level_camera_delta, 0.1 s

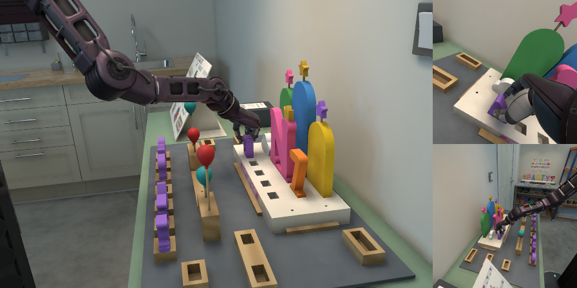R 69 368 997, 1 97 26, 99 -4 12, 15, tips 13 20 105, 13 57 105, 6 38 53, -9 36 47, -19 35 43. Base. Camera 463, -2 36 93, 100 6 0

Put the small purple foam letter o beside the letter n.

R500500500500500500506t500496500i500505500m500499507r500498506l501498505 B500500500
